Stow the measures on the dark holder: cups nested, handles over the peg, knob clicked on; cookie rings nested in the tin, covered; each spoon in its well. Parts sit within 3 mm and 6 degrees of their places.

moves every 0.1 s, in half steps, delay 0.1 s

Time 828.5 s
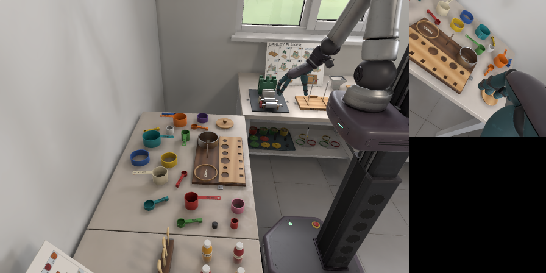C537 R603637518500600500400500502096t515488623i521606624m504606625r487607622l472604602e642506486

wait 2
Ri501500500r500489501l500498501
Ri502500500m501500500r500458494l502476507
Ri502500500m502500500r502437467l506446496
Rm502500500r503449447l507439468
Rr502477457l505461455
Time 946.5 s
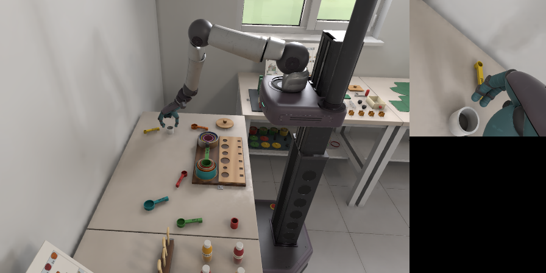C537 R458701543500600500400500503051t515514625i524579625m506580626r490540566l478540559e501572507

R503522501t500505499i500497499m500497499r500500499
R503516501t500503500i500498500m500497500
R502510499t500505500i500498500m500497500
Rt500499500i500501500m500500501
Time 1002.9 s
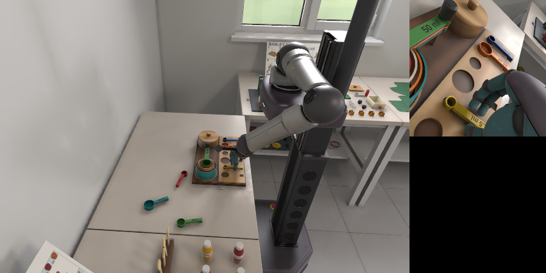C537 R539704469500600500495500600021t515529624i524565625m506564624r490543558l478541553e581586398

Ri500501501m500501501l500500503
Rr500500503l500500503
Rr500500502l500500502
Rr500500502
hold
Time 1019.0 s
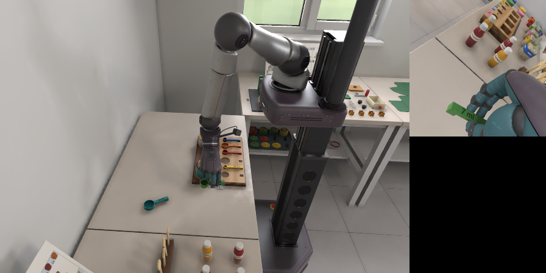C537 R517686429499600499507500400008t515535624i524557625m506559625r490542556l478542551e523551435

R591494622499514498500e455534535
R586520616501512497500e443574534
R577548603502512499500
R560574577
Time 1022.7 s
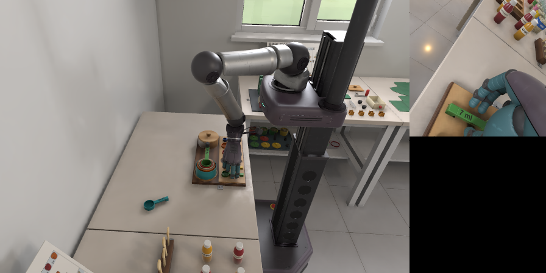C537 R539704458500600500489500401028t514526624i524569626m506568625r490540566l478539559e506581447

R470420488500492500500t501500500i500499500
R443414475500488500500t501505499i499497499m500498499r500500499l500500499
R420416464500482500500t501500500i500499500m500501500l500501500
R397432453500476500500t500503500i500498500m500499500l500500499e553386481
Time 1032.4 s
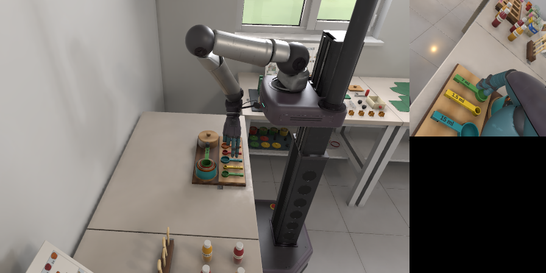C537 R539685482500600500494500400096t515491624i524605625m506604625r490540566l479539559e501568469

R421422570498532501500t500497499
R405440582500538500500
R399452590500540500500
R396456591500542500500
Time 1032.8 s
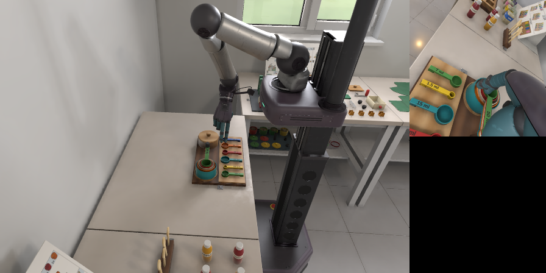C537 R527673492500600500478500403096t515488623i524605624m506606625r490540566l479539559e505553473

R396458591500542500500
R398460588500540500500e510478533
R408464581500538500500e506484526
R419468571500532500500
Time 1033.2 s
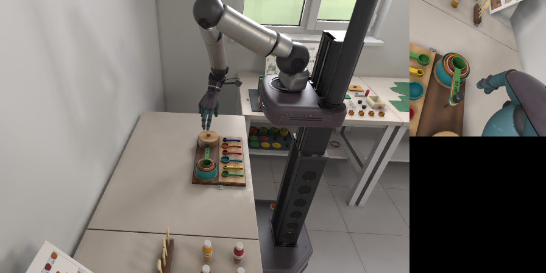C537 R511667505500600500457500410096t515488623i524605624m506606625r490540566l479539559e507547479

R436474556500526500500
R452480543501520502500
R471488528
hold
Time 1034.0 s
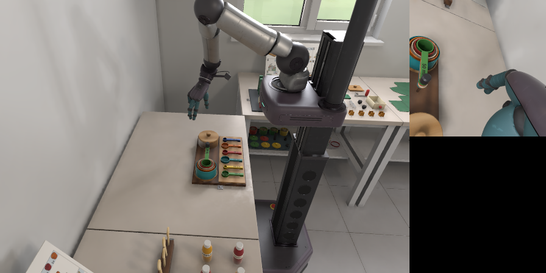C537 R499663515500600500444500417096t515488623i524605624m506606625r490540566l479539559e508545483

hold
hold
hold
hold
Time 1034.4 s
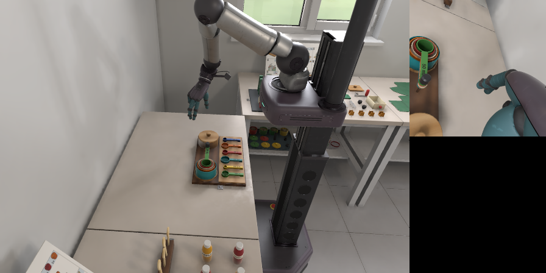C537 R499663515499600500444500417096t515488623i524605624m506606625r490540566l479539559e508545483

hold
hold
hold
hold
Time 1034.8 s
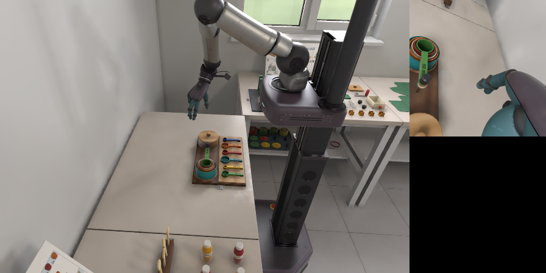C537 R499663515499600500444500417096t515488623i524605624m506606625r490540566l479539559e508545483

done
